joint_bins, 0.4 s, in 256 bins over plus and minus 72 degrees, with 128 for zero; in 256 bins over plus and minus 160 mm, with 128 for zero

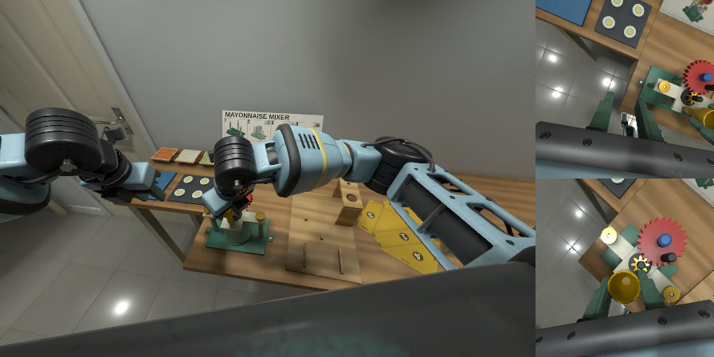R joints 90 13 -83 109 -112 86 55, 394 56 194, 26 22 -94, 63 -77 0, 39. L joints 92 55 -73 126 -103 93 61, 418 228 249, 33 -4 -94, -12 -99 0, 32. Torso joints 513. Base. Head -8 44. Camera 99 -11 582, 71 -10 -69, -14 -99 0

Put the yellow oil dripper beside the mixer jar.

127 128 127 128 126 127 128 64 128 128 128 128 128 128 128 74 128 128 128 128 128 128
